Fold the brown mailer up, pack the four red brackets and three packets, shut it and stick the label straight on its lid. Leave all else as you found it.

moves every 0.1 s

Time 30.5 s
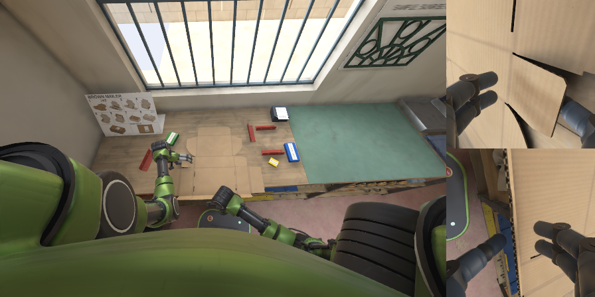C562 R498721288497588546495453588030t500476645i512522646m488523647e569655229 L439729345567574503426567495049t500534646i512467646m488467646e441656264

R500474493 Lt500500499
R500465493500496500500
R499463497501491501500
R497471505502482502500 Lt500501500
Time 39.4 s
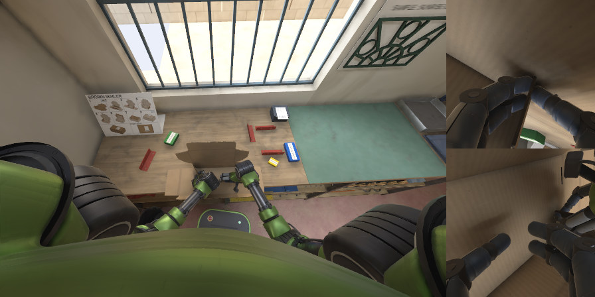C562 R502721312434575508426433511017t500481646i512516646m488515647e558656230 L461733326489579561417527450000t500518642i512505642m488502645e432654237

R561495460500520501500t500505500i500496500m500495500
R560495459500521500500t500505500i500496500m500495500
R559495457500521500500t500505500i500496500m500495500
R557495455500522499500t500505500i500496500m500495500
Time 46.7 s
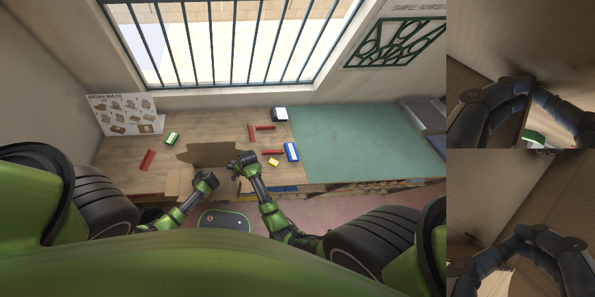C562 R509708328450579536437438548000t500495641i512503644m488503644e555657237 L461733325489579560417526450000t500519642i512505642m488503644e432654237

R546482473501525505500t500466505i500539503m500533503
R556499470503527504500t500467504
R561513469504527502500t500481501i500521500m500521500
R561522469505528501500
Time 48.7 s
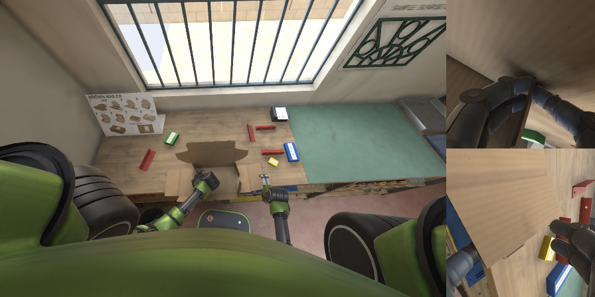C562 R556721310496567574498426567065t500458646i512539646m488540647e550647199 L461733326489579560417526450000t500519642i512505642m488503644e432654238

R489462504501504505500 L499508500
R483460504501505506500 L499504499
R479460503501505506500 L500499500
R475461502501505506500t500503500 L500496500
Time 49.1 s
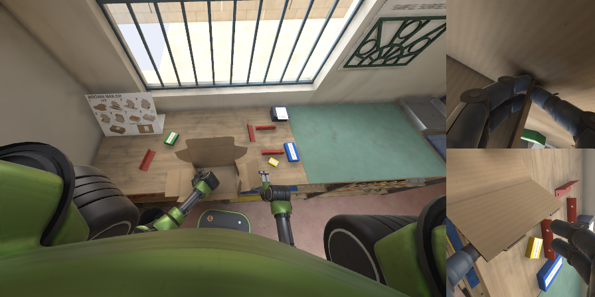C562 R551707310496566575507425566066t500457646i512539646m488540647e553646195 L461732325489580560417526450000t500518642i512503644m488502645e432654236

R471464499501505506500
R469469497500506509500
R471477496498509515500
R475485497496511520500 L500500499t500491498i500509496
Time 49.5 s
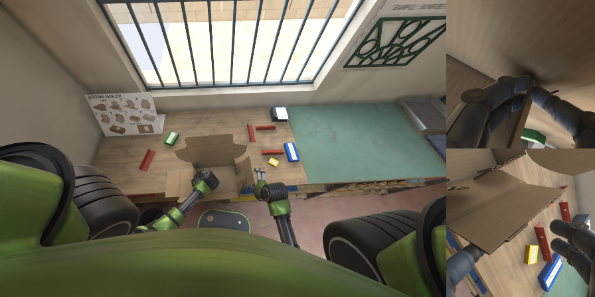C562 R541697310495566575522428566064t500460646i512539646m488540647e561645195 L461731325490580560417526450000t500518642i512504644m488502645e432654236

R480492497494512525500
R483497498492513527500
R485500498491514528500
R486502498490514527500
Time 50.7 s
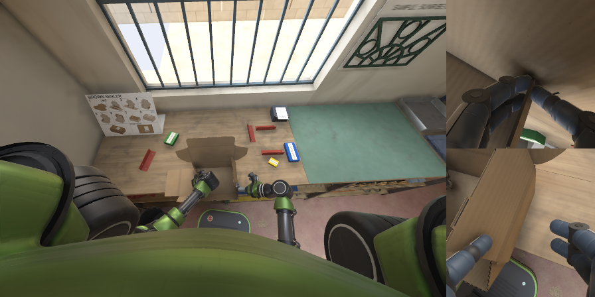C562 R526702306468578554588504547063t500460645i512539646m488540647e549648199 L461732325490580560417526450000t500518643i512504645m488502646e432654236

R494507489483522515500t500497500 L500515500
R495506489483523514500 L499516499
R494506489482523514500t500496500 Lt500490497i500507497
R494506490482523514500t500495500
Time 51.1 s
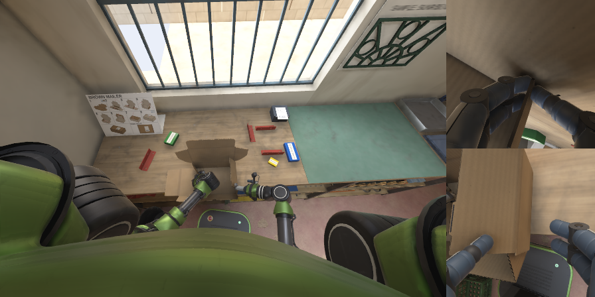C562 R525705303468583546595527519062t500461645i512539646m488540647e548646197 L461733326489579561417527450000t500518643i512504643m488503645e432654238

R494507491482523514500
R495507491482523514500t500494500
R495506490482523514500
R495506490482523514500t500494500
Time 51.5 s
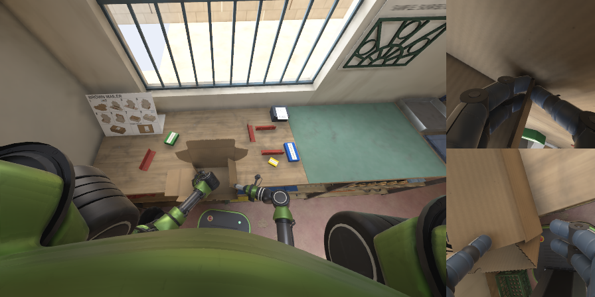C562 R523707298464586536587545481064t500459645i512539646m488540647e548644194 L461732326489579561417527450000t500518643i512504643m488503645e432654238

R495506490483523514500
R495506491483523514500
R495506491482523513500
R496507491482523513500t500497501
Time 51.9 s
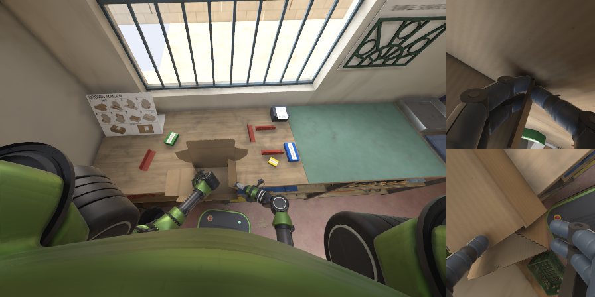C562 R522708295459586530572551453066t500457645i512539646m488540647e549642190 L461732326489579561417527450000t500518643i512504643m488503645e432654238

R496507491482523513500t500498501
R496507492484520512500t500500501
R497505495490513507500t500502500
R499503499495506503500t500504500
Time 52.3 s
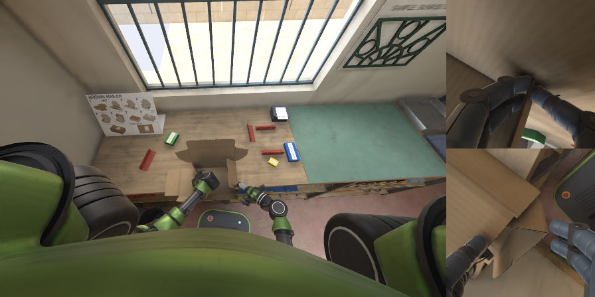C562 R520710292452584524549549428069t500454646i512539646m488540647e551640186 L461732326489579561417527450000t500518643i512504643m488503645e432654238

Rt500505500
Rt500505500
Rt500505500
R500502501
R498506498504499502500t500504500
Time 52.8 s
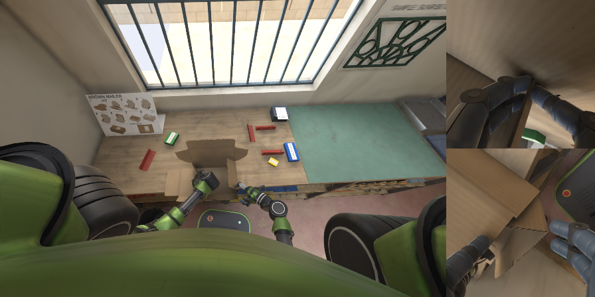C562 R520710292452584525548549427065t500458646i512539646m488540647e551639186 L461732326489579561417527450000t500518643i512504643m488503645e432654238

R495511495510499506500t500504500
R493516493515499509500
R493516493517499510500
R495513495513499508500
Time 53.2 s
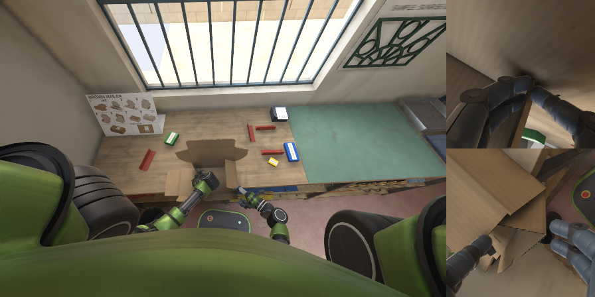C562 R518714289443573537542565437063t500460645i512539646m488540647e545639186 L461732326489579561417527450000t500518643i512504643m488503645e432654238

R497507499
R498504508502500500500
R498502518498500497500t500501500
R498502526496500496500
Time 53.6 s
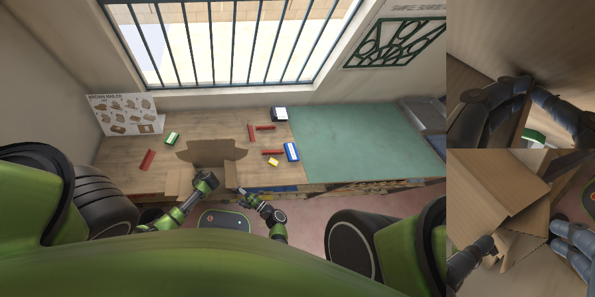C562 R518715292442571539541568439061t500462645i512539646m488540647e544640188 L461732326489578561417527450000t500518643i512504643m488502645e432654238

R497501530495500496500t500498500
R496501530495500496500m500499500
R496500529495499496500
R495502522494495493500t500499501
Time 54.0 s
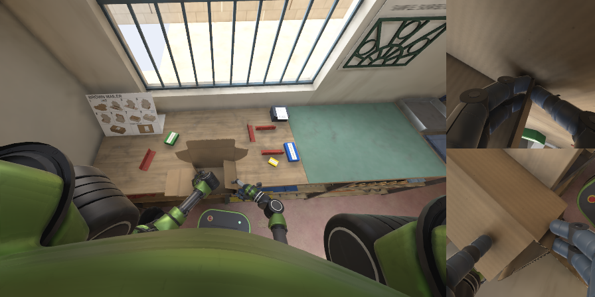C562 R516715301444575535544562435064t500460645i512539646m488541647e552644193 L461732326489579561417527450000t500518643i512504643m488503645e432654238

R494505515492489489500t500499501
R493508510490485486500t500499501m500498500
R493509507489484485500
R493511506487489483500t500499500
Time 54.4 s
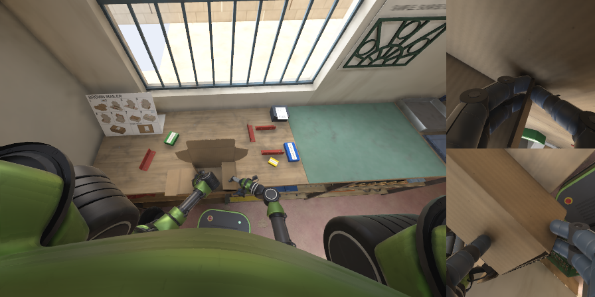C562 R514717303452586517562547438065t500459646i512539646m488541646e555648201 L461732326489579561417527450000t500518643i512504643m488503645e432654238

R494512505487496480500
R495513506487502478500m500498500
R496513506489504478500
R499509506499497480500t500501500m500498500
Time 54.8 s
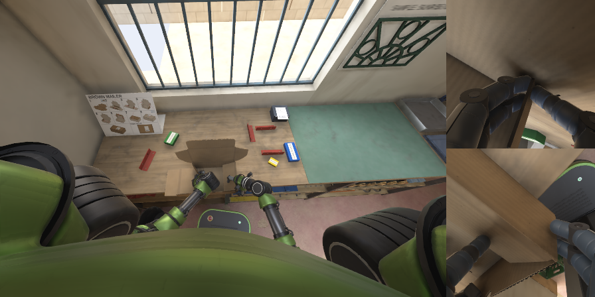C562 R513721304475597504571521432065t500458646i512539646m488540646e562651208 L461732326489579561417527450000t500518643i512504643m488503645e432654238

R502506504510485483500
R505504502518474485500
R506504501521469486500m500495500
R504503501516476490500t500503500i500499500m500497500
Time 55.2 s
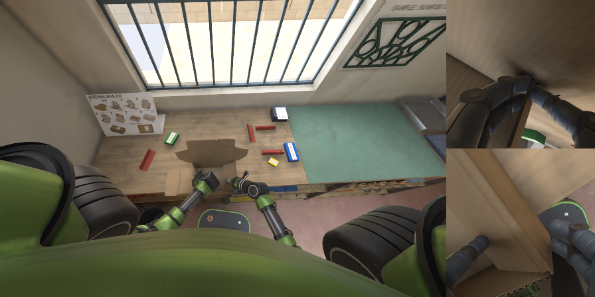C562 R515722304488598517587519454066t500457646i512539646m488540647e565651209 L461732326489579561417527450000t500518643i512504643m488503645e432654238

R502503500509486494500t500507499i500496500m500498500
Rt500503500i500501500m500501500
R501503499
Rt500502500
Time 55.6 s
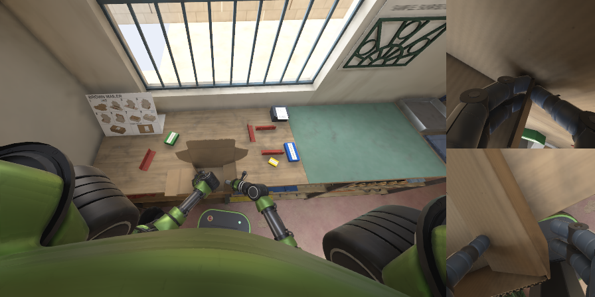C562 R515722305491597524593517466065t500457645i512540646m488539647e566650208 L461732326489579561417527450000t500518643i512504643m488503645e432654238

hold
R501504501500498499500t500501500i500495500m500495500
R500506506503493496500t500501500
R500509510506489493500t500501500m500495500
R499511514508486491500t500500501i500495500m500495500
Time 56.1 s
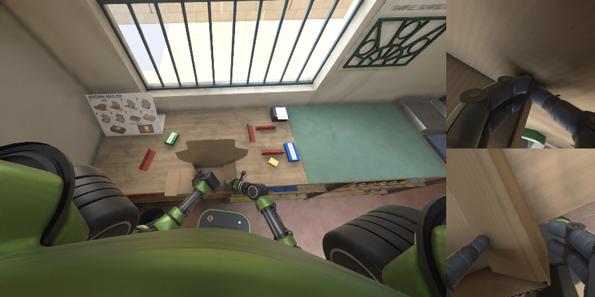C562 R515723306492596527595515473061t500457645i512536646m488535647e566651209 L461732326489579561417527450000t500518643i512504643m488503645e432654238

R499511516509486490500t500500501i500495500m500495500
R499511517510485490500t500501500m500495500
R499511516509487491500t500500499i500495501m500495500
R499511514508490492500i500495501m500495500
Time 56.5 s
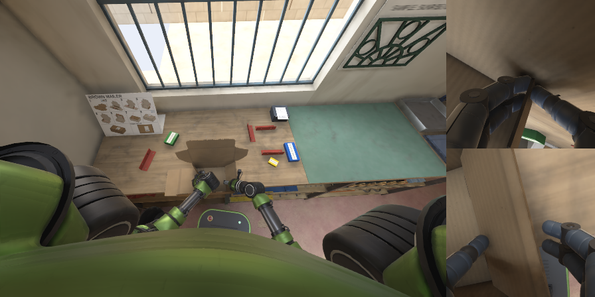C562 R515726310497593536599507489058t500456646i512531646m488531647e565652213 L461732326489579561417527450000t500518643i512504643m488503645e432654238

R499511513507493492500i500495500m500495500
R499511512506495492500i500494500m500495500
R499511512506495492500t500501501i500494500m500495500
R500511512505496493500i500494500m500495500
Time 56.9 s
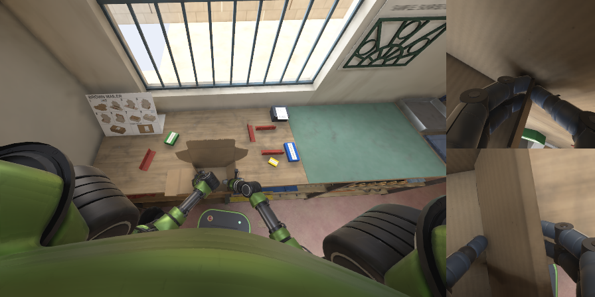C562 R515730315503590544600498498053t500455645i512524647m488524647e565653216 L461732326489579561417527450000t500518643i512504643m488503645e432654238

R501510511505496494500i500494500m500499500
R504507508t500503500i500498499m500498499
R507505505t500514498i500491497m500491497
R509503503500500499500t500525496i500484494m500484495
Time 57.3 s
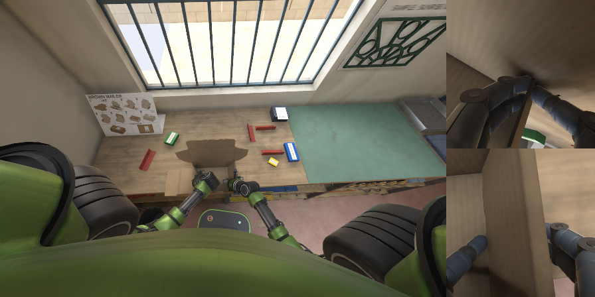C562 R516732318506587548600492502046t500457645i512519646m488521646e564653218 L461732326489579561417527450000t500518643i512504643m488503645e432654238

R509502502500500500500t500528494i500482493m500482494
R507502502499498503500t500520495i500486494m500487495
R504501501499496506500t500522494i500481494m500483495
R504501501499495508500t500522493i500483494m500485495
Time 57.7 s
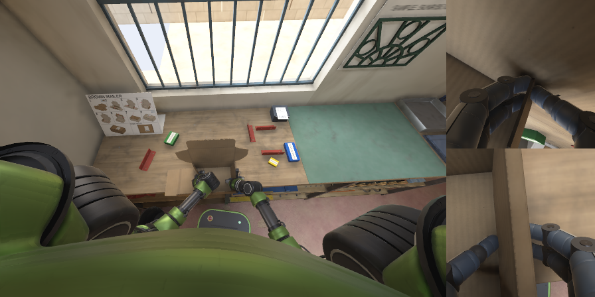C562 R518733318502588548600495504023t500470644i512510643m488509643e563653217 L461732326489579561417527450000t500518643i512504643m488502645e432654238

R503501501499495509500t500522493
R501501501499495510500t500521493i500483494m500485495
R500500501500496509500i500483494m500485495
R499500501500497506500i500483493m500485494
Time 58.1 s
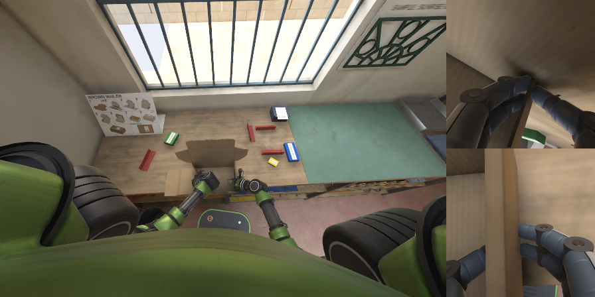C562 R519733318492588547600505509005t500483641i512504643m488504643e559653216 L461732326489579561417527450000t500518643i512504643m488503645e432654237

Rt500512497i500481492m500483493
R497500501t500512496
hold
Rt500513495m500484492
Rt500512495i500485493m500486493
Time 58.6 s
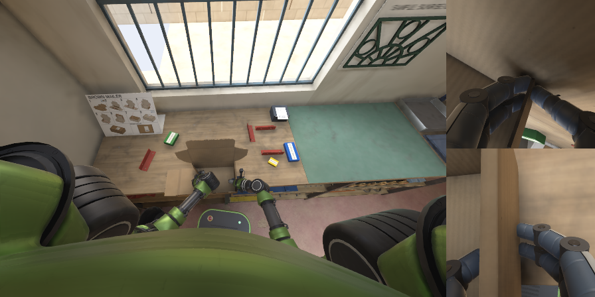C562 R519733318488587547599508511004t500482642i512503644m488503644e559653216 L461732326489579561417527450000t500518643i512504643m488503645e432654238

R496500501502500499500t500508498i500489495m500489495
R496500500506502498500t500505499i500491496m500491496
R495500500509503497500t500503499i500492496m500492496
R495500500511503497500t500502499i500490495
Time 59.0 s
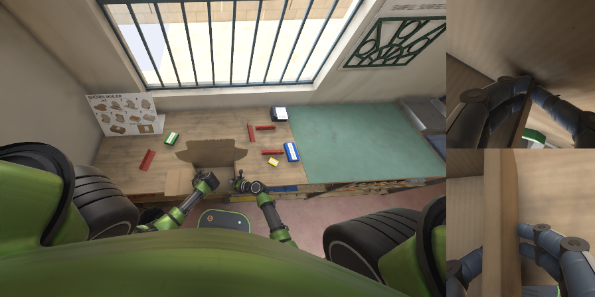C562 R519733318491585552599505509005t500481643i512504645m488503644e560653214 L461732326489579561417527450000t500518643i512504643m488503645e432654238

R495500500511503496500t500501500m500492497
R496500500511503496500t500500501i500490496m500492497
R496500500508502497500i500491496m500493497
Rt500499500
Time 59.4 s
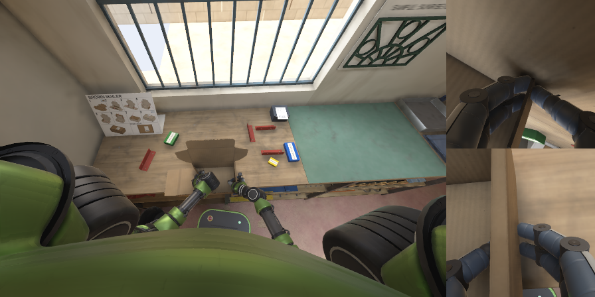C562 R519732318496578562600500506007t500480644i512504646m488504644e564651211 L461732326489579561417527450000t500518643i512504643m488503645e431654238

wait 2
Ri500492496
Rm500494498
Lt500494498i500505498m500506497
Lt500499500i500501500m500501500
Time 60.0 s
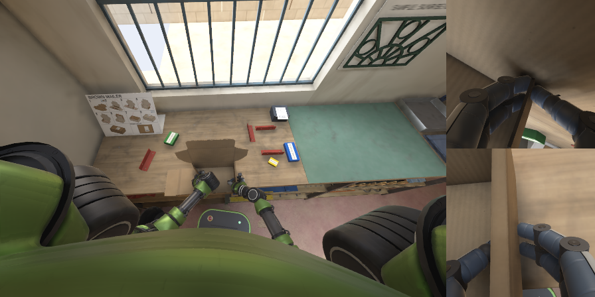C562 R519732318496578562600500506008t500479644i512504646m488504645e564651211 L461732326489579561417527450000t500518643i512504643m488503645e431654237

Lt500501500i500499500m500499500
Rm500493497 Lt500501500i500498501m500498500
L498511497
L496503496i500499502
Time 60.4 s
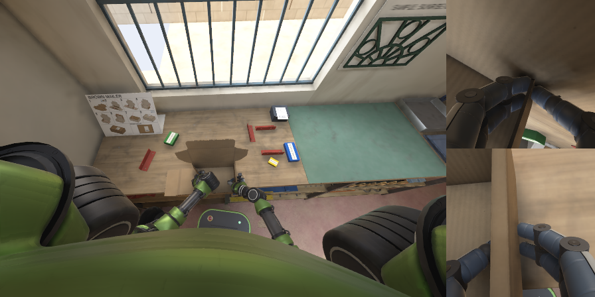C562 R519732317496578562600500506008t500479644i512504646m488504645e564651211 L461733326489579561417527450000t500519642i512503641m488501645e432654237

L495491494t500501501
L495474493
Rt500503500i500491497m500493498 L497458494i500500501
Rt500505499i500493497 L499450493
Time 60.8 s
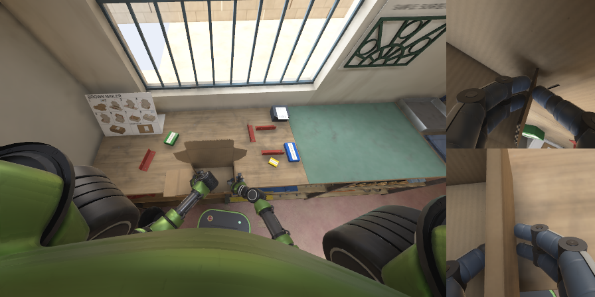C562 R519732317497578563600500506006t500478644i512501644m488501644e565651210 L460726323490580559417526450003t500521643i512502644m488500645e430653233

Rt500504500i500495498m500496499 L500454493
Rt500506499i500494497m500496498 L500470495i500500499
Rt500504499i500495497m500497498 Lt500499500
Rt500504499i500495498m500497499 Li500497500m500497500
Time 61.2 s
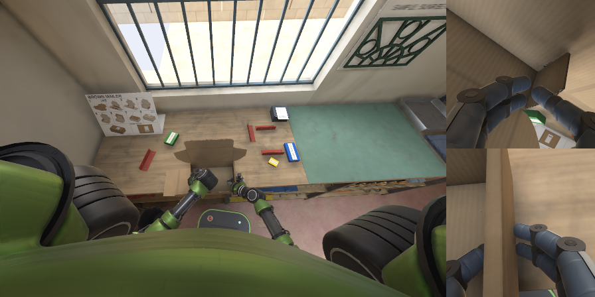C562 R518732317497578563600500506006t500477645i512500645m488500644e565651210 L460714322490580560417527450002t500521643i512502643m488500646e427652231

Lt500500501i500487502m500488500
Lt500499502i500486503m500487501
Rt500505499m500496498 Lt500498502m500489501
Rt500504499 Lt500496501i500494502
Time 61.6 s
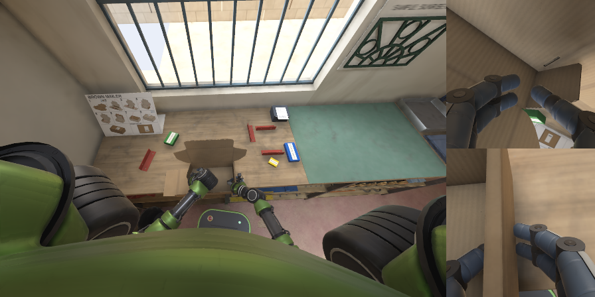C562 R518732317497578563600500506006t500477645i512500645m488500645e565651210 L460714322490580560417526450012t500520645i512491645m488490646e427652231

Lt500495500i500497501
hold
Rt500506499i500494497m500495498 Lt500498500
Rt500507499i500493497 Li500499500
Rm500494498
Rt500508498m500494497
Ri500492497m500493497
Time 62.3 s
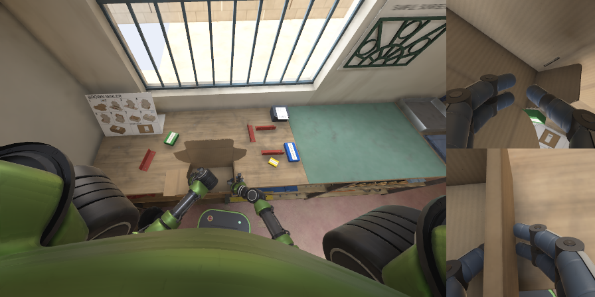C562 R518732317497577563600500506005t500478645i512500645m488500645e565651210 L460714322490580560417526450011t500515645i512486646m488486646e427652231

Rt500507498i500493497m500494497 Lt500498500i500502500m500502500
Rt500503499i500497499m500498499 L499488499498500492500t500496500i500505500m500504500
Rt500499500i500501500m500501500 L499471499497500483500m500504500
Rt500498500i500502500m500502500 L498457499496499475500t500496500i500505500m500505500
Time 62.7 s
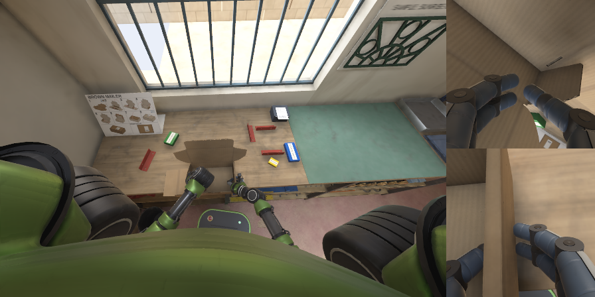C562 R518732317497577563600500506007t500476645i512501646m488501645e565651210 L460708321499582558421535449004t500512645i512490647m488490646e427651227

R500500500t500497500i500504500m500503500 L499452498496500473500t500496500i500505500m500505500
R500487498t500496500i500504500m500504500 L500462499498500479500t500496500i500505500m500505500
R501471495t500494500i500513500m500514501 Lt500496500m500504500
R501456492t500496500i500516500m500516501 L500492500500500496500t500496499i500503499m500503499
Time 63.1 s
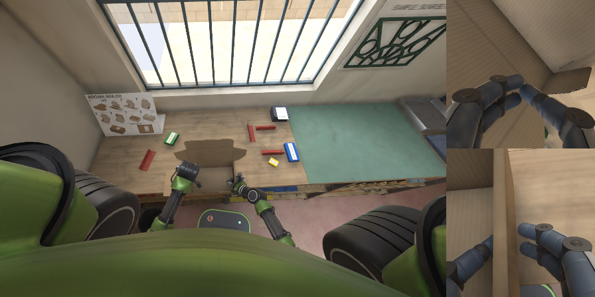C562 R519727316497577563600500506021t500471645i512508646m488509645e566651208 L460697321517581555431550448000t500507645i512495647m488495647e431649219

R501450491501499499500t500500501i500514501m500514501 Lt500488494i500510495m500510495
R500453494504494494500t500504500m500508501 Lt500480488i500517491m500516491
R499461499507487489500t500506500 Lt500479487i500518491m500518491
R497472505509481484500t500507500 Lt500486493i500512495m500511495
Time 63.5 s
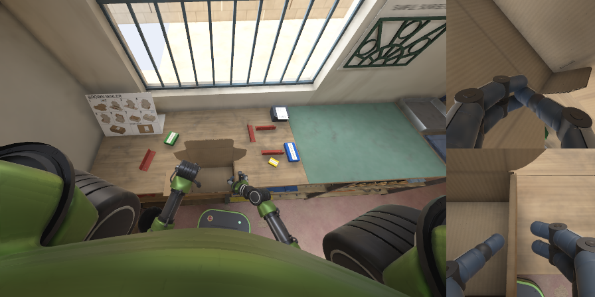C562 R518711315497574567599491515028t500475645i512519646m488519646e569648203 L460697321517581555431550448000t500502642i512499645m488499645e432649219

R494482509510478482500 Lt500494497i500506497m500505498
R491488512510477481500 Lt500501500i500501500m500500501
R490491512510476481500 Lt500503501i500498501m500498501
R489492513510476481500 Li500499500
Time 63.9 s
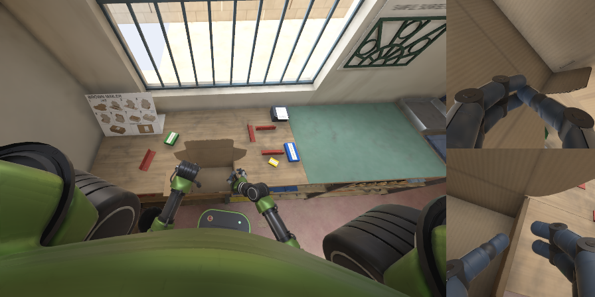C562 R515707318493567574586467538024t500479646i512519647m488519646e569649205 L460697321517582555431550448000t500505644i512497646m488497646e432649219

R489492512510476480500 Li500499500
R488492513510476480500
R488492513510476481500
R491494510507482486500
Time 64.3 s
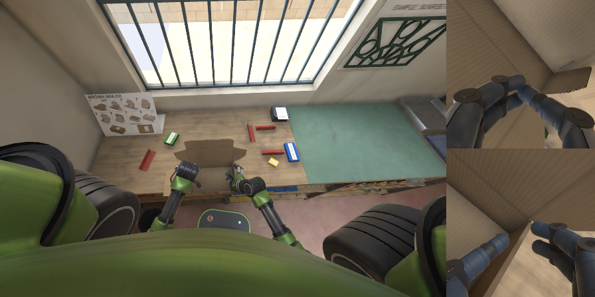C562 R511704323485560579563444554024t500479646i512519647m488519646e568651211 L460697321517582555431550448000t500505644i512497646m488497646e432649219

hold
hold
hold
hold
hold
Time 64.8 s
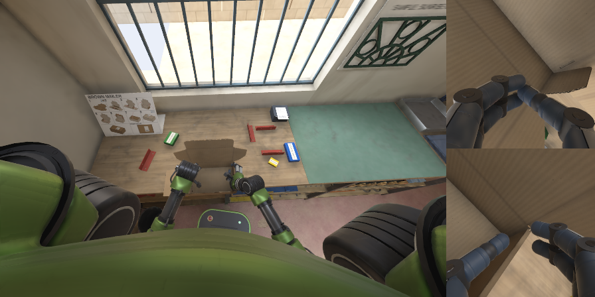C562 R511703324484559579557440556024t500479646i512519647m488519646e567652213 L460697321517582555431550448000t500505644i512497646m488497646e432649219

Lt500499500i500501500
R500499499 Lm500501500
R500499498
hold
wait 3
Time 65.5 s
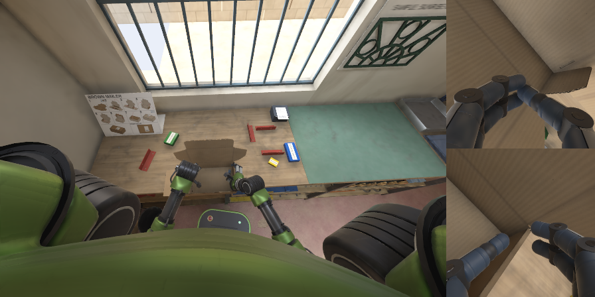C562 R511703324484559579557440556024t500479646i512519647m488519646e567652212 L460697321517582555431550448000t500505644i512497646m488497646e432649219

B493500505
B480500515
L500499497 B465500525
B453500533
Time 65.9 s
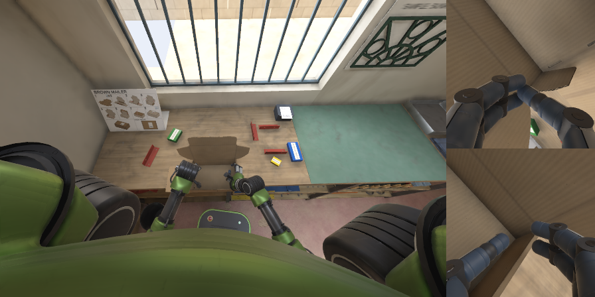C563 R510704321484560579557441557024t500479646i512519647m488519646e567651208 L460697319517582555431549448000t500505644i512497646m488497646e431649215

B446500538
B447500538
B454500533
B467500525
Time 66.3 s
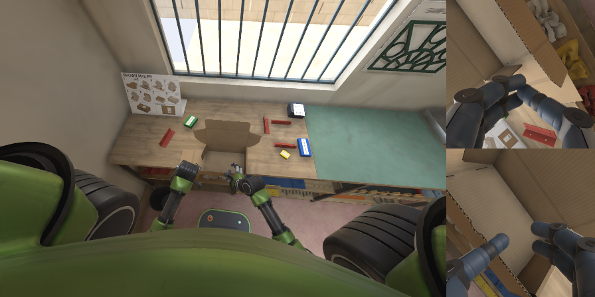C562 R511703325484559579557440556024t500479646i512519647m488519646e569652215 L461696322518581556431550448000t500505644i512497646m488497646e433650222

B483500514
hold
hold
hold
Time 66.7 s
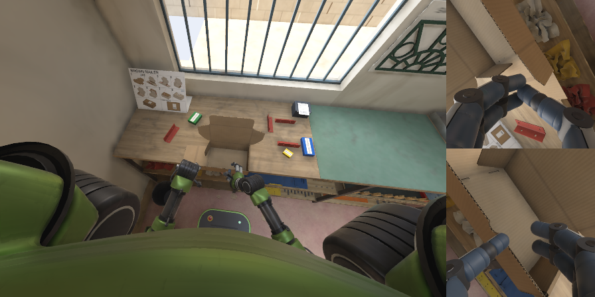C562 R510703324484559579557441556024t500479646i512519647m488519646e567652213 L460697321517582555431550448000t500505644i512497646m488497646e432650220

hold
hold
hold
hold
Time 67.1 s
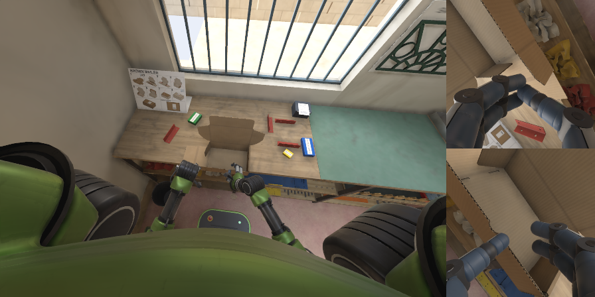C562 R511703324484559579557440556024t500479646i512519647m488519646e568652213 L460697321517581555431550448000t500505644i512497646m488497646e432649220

hold
hold
hold
hold
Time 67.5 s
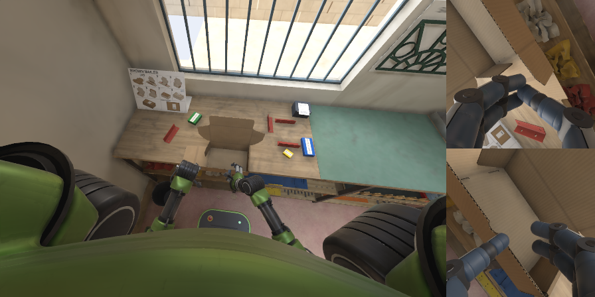C562 R511703323484559579557441556024t500479646i512519647m488519646e567652212 L460697321517582555431550448000t500505644i512497646m488497646e432649219

R500499499
R500500500500498499500 L498502500499501499500
R500502506501491494500 L492511507496505494500
R500504513502483488500 L485521514492509488500
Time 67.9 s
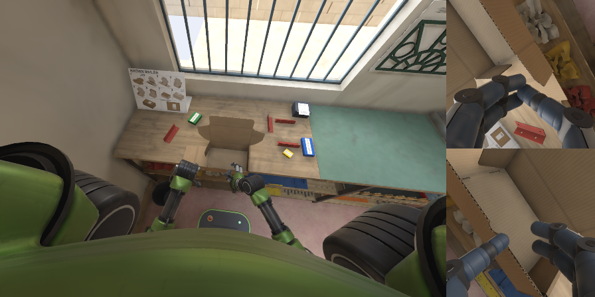C562 R511703324483559579556440557024t500479646i512519647m488519646e567652213 L460697321518582554431550448000t500505644i512497646m488497646e434650219

R500505518503478485500 L479528518491511483500
R500505520503475484500 L476530516492512482500
R501505520502475484500 L473531506495512481500
R501505520502474483500 L473528496499511482500
